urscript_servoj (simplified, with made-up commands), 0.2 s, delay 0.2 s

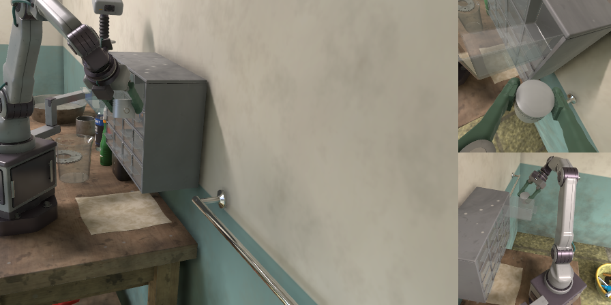R joints 30 24 82 38 97 49, 383 -65 414, 2 70 -72, 99 9 12, 46. Camera 903 -987 703, -26 90 -34, 95 31 10
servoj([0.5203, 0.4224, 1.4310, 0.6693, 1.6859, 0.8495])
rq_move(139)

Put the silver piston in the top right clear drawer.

servoj([0.4291, 0.3099, 1.1922, 0.5966, 1.9565, 1.0007])
rq_move(164)
